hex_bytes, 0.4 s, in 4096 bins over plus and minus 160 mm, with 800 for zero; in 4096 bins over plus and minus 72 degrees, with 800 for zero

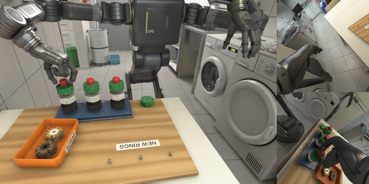R -272 253 527, 0 100 0, 99 0 16, 38, tips 15 20 124, 24 73 125, 6 73 125, -10 40 66, -22 39 59. L 371 162 614, 0 100 0, -20 0 98, 96, tips 15 12 123, 21 -106 124, 4 -106 125, -13 -107 122, -28 -104 102. Base. Camera 421, 0 49 87, 100 -1 0

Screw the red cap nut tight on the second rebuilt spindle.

7F18087FD7FA8074F49C28008008008008008008008008008008008008008008007FD7F9804800800800000800800800800800800800800800800800800800800800800800800
